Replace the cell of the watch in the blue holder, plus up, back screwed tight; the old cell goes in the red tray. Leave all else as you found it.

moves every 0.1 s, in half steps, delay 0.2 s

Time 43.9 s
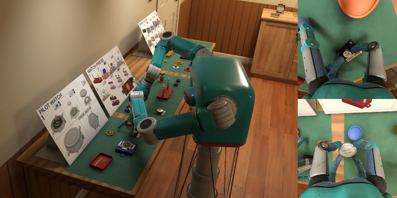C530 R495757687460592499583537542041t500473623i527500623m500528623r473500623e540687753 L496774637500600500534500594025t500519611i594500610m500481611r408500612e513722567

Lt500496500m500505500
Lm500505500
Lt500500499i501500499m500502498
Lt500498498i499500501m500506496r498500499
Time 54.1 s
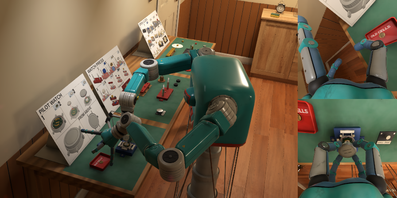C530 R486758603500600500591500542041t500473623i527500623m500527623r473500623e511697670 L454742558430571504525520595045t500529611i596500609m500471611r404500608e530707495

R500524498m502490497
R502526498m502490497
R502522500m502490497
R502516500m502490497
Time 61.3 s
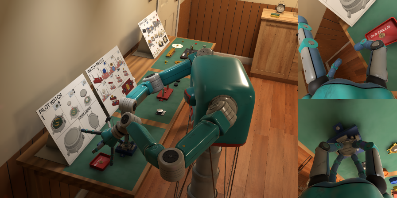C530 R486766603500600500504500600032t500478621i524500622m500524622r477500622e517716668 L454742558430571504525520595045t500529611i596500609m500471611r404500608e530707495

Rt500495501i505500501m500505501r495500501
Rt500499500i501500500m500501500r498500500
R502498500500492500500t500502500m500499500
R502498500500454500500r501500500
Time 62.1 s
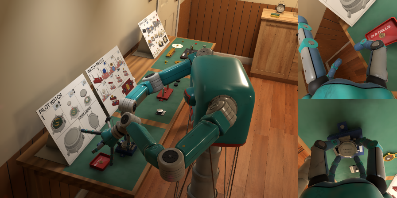C530 R486766603500600500462500592054t500466623i534500623m500534623r466500623e516714668 L454742558430571504525520595045t500529611i596500609m500471611r404500608e530707495

R500498500498390500500
R502498500498392498500
R502496500500390500500
R502496500500390500500e493482503
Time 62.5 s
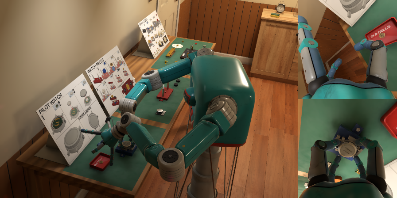C530 R485766603500600500406500535054t500466623i534500623m500534623r466500623e515711669 L454742558430571504525520595045t500529611i596500609m500471611r404500608e530707495

R502498498500390500500
R500498500500392500500
R502496500500392500500
R502496500500392498500
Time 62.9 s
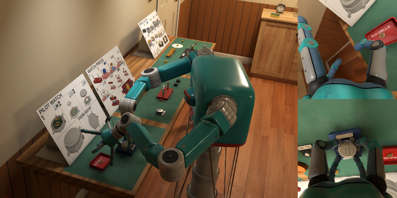C530 R486766603500600500411500455054t500466623i534500623m500534623r466500623e514708669 L454742558430571504525520595045t500529611i596500609m500471611r404500608e530707495

R502498500500390500500
R502498500500390500500e496486499
R502498500500390500500
R502498500500390500500
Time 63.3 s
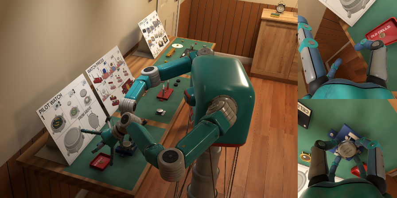C530 R486766603500600500471500404054t500466623i534500623m500534623r467500623e513706670 L454742558430571504525520595045t500529611i596500609m500471611r404500608e530707495

R502496500500392500500
R500496500500392500500
R502498498500390498500
R502498498500390498500e498488498
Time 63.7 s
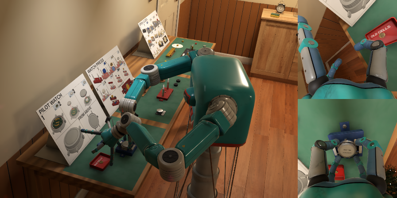C530 R485766603500600500550500413054t500466623i534500623m500534623r467500623e513704670 L454742558430571504525520595045t500529611i596500609m500471611r404500608e530707495

R502496500498390500500
R502496502498392500500
R502498500500392500500
R502498500500390500500
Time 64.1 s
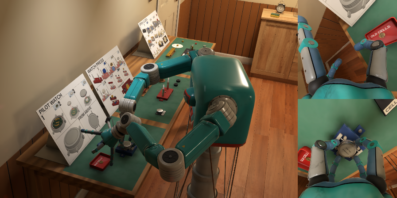C530 R485766603500600500595500468054t500466623i534500623m500534623r467500623e512703669 L454742558430571504525520595045t500529611i596500609m500471611r404500608e530707495

R502498498500390500500
R502498500500392500500e500490502
R502498500500398500500
R500496500500436500500
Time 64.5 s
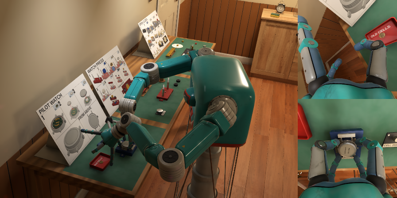C530 R486766603500600500583500556054t500466623i534500623m500534623r467500623e512701669 L454742558430571504525520595045t500529611i596500609m500471611r404500608e530707495

R500496500500476500500
R502496500
hold
Rt500505500i496500500m500496500r504500500
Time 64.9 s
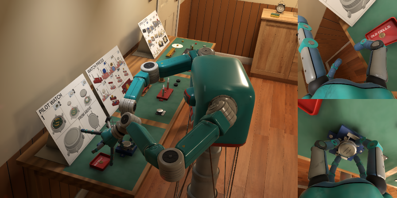C530 R485766603500600500555500583054t500466623i534500623m500534623r467500623e512701669 L454742558430571504525520595045t500529611i596500609m500471611r404500608e530707495

Ri490500500m500490500r505500500
Rt500505500i493500500m500495500r505500500
Rt500505500m500495500r505500500
Rt500505500i501500500m500499500r505500500
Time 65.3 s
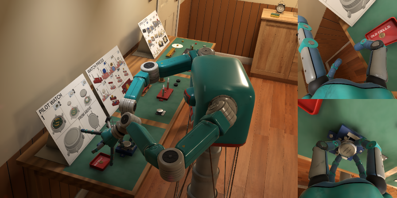C530 R485766603500600500556500583044t500471623i528500623m500528623r470500623e512701669 L454742558430571504525520595045t500529611i596500609m500471611r404500608e530707495

Rt500501500i498500500r501500500
Rt500504498i492500498m500493498r506500498
Rt500508497i486500496m500487496r510500496
R502498500500508500500t500508497i488500496m500488496
R502498500500546500500t500508497i488500495m500488495r510500496
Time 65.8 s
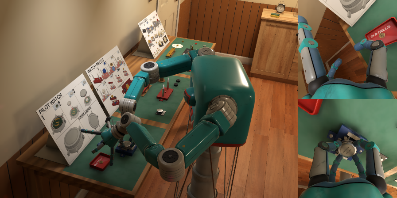C530 R485766603500600500556500583041t500473623i527500623m500527623r473500623e512701669 L454742558430571504525520595045t500529611i596500609m500471611r404500608e530707495

R502500500500586500500t500506498i491500497m500491497r507500498
R502502500500606500500r506500499e500506498
R502504498500610500500t500502500i492500498m500492498r507500499
R502504498500612500500t500503499i491500497m500491497r508500498
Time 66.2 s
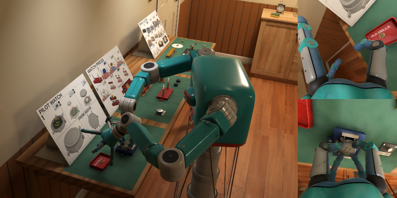C530 R485765603500600500590500544032t500478621i524500622m500524622r476500622e512701669 L454742558430571504525520595045t500529611i596500609m500471611r404500608e530707495

R502504500500612500500t500504499i490500497m500490497r509500497
R502504500502610500500t500505498i489500496m500489496r510500496e502506498
R502504500502610500500
R502504500502610500500
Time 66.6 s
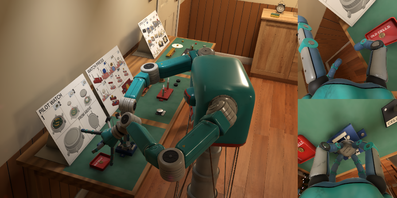C530 R486765603500600500593500464032t500478622i524500622m500524622r476500622e512702670 L454742558430571504525520595045t500529611i596500609m500471611r404500608e530707495

R502504500500612500500
R500504500500612500500
R502504500502612500500e502508498
R502504500502610500500
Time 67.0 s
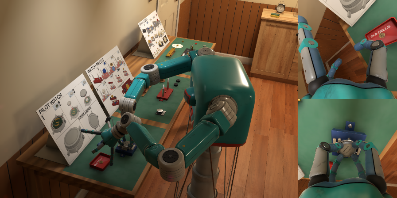C530 R485765603500600499538499407032t500478622i524500622m500524622r476500622e513705670 L454742558430571504525520595045t500529611i596500609m500471611r404500608e530707495

R502504500502610500500
R502504500500612500500
R502504500500612500500
R502504500502610500500e504508499
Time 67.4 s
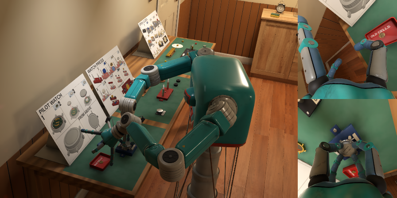C530 R485766603500600500458500409032t500478622i524500622m500524622r476500622e513706670 L454742558430571504525520595045t500529611i596500609m500471611r404500608e530707495

R502504500502610500500
R502504500502612500500
R502504500500612500500
R502502500500612500500
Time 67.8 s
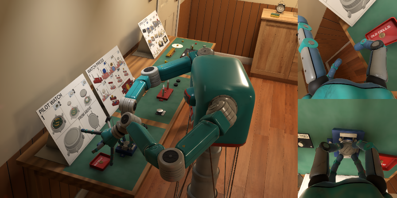C530 R485766603500600500409500459032t500478622i524500622m500524622r476500622e513707670 L454742558430571504525520595045t500529611i596500609m500471611r404500608e530707495

R502502500500610500500e504512499
R502502500500610500500
R502502500500612500500
R502502500500612500500
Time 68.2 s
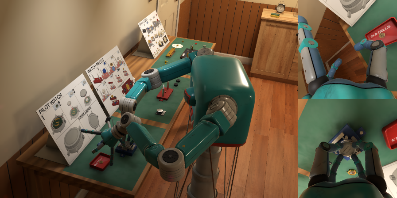C530 R485766603500600500412500548032t500478622i524500622m500524622r476500622e515711669 L454742558430571504525520595045t500529611i596500609m500471611r404500608e530707495

R502502500500612500500
R500502498500610500500e507514493
R500502498500604500500
R500502498500566500500
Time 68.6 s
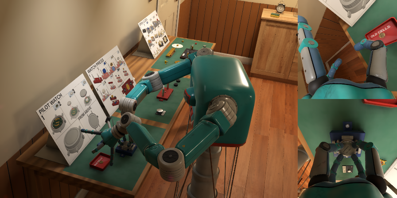C530 R485766603500600500475500597032t500478621i524500622m500524622r476500622e516715669 L454742558430571504525520595045t500529611i596500609m500471611r404500608e530707495

hold
R502502500500504500500
hold
hold
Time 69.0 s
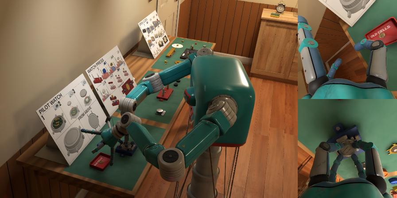C530 R485766603500600500504500600032t500478621i524500622m500524622r476500622e517716668 L454742558430571504525520595045t500529611i596500609m500471611r404500608e530707495

Rt500504498
Rt500501500i494500498m500494498r506500498
Rt500493501i503500500m500503500r497500500
Rt500489502i509500501m500509501r491500501
Rt500487502i511500501m500511501r489500501
Rt500488501i512500501m500512501r489500501
Rt500496500i506500500m500506500r495500500
Ri502500500m500502500r499500500
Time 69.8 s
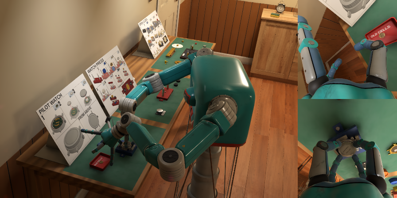C530 R485766603500600500504500600046t500470623i529500623m500529623r470500623e517716668 L454742558430571504525520595045t500529611i596500609m500471611r404500608e530707495

R502498498500494500500i499500500m500499500
R502498498500456500500t500501500
R500496500500414500500
R500496502500396500500
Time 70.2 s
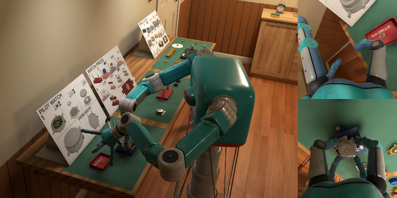C530 R486766603500600500502500600056t500465623i535500623m500535623r466500623e517716668 L454742558430571504525520595045t500529611i596500609m500471611r404500608e530707495

R502498500500392500500e491482504
R502498500500392500500
R502496500500392498500
R502498500498392498500
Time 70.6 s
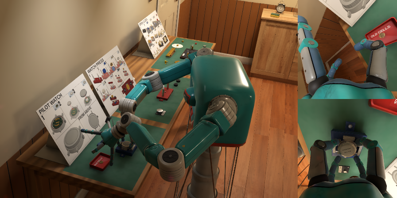C530 R485766603499600500429499570055t500466623i534500623m500534623r466500623e515712669 L454742558430571504525520595045t500529611i596500609m500471611r404500608e530707495

R502498500498392500500
R502496500500392500500e494482501
R502496498500398500500
R500496500500436500500
